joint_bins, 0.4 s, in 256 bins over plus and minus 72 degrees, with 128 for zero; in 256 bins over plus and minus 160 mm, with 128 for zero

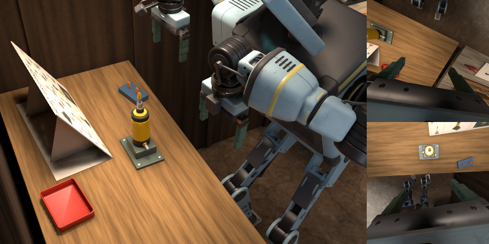R joints 17 137 38 120 -39 84 -133, 351 -253 395, 0 0 -100, 0 -100 0, 110. L joints 145 22 -90 98 118 -97 78, 431 55 361, 0 0 -100, 0 100 0, 110. Torso joints 413. Base. Camera 988 570 1078, -48 -56 -68, -78 62 4

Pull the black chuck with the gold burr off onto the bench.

128 128 128 128 128 128 128 255 128 128 128 128 128 128 128 255 128 156 159 129
